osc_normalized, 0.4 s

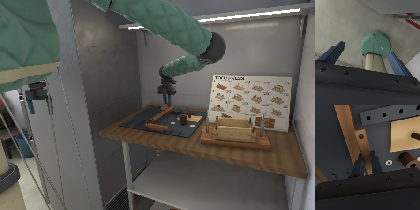R 787 -349 897, 1 0 -100, -17 -99 0, 17. L 366 229 965, 0 0 -100, 0 -100 0, 110. Base. Camera -425 -631 1265, 92 27 -28, 26 -96 -5

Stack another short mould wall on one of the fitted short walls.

[-0.362, -0.463, 0.158, 0.002, -0.001, 0.048, 0.99, -0.001, -0.004, 0.001, 0.000, 0.000, 0.000, -1.00, 0.000, 0.000, 0.000]
